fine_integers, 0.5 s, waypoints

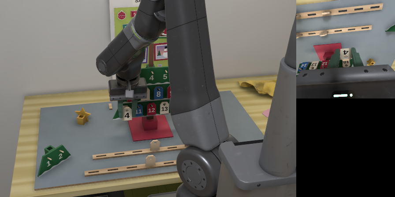R 438 136 165, 14 1 -99, 1 100 1, 30. Base. Camera -545 274 838, 83 -17 -53, -19 -98 1
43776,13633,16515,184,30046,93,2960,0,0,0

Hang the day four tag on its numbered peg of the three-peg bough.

48072,4908,24152,29,30136,69,0,-2,4,0
